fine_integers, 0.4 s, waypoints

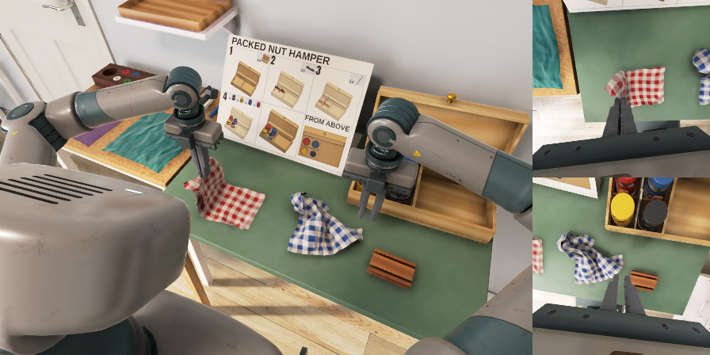R 525 -200 919, 0 0 -100, -8 -100 0, 14. L 548 229 902, 0 3 -100, -3 -100 -3, 3. Base. Camera 28 -169 1569, 61 26 -75, 33 -94 -5
52524,-19954,91869,31375,-1217,20,1383,54750,22863,90225,-31126,495,-12,258,0,0,0

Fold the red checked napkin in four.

52540,-20001,91841,31383,-1217,21,1383,54510,17077,87274,-28590,654,-143,0,-4,-6,2
